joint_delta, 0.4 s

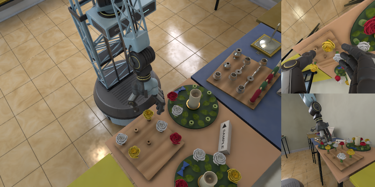R joints 23 29 4 126 -32 11 -44, 603 -222 935, 23 -16 -96, 58 82 0, 78, tips 0 -52 176, 30 50 178, 0 50 178, -30 49 178. Torso joints 544. Camera 998 -501 1825, -45 29 -84, 65 76 -9

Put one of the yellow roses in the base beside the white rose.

R497506494500497493502501t500500500i500500500m500500500r500500500
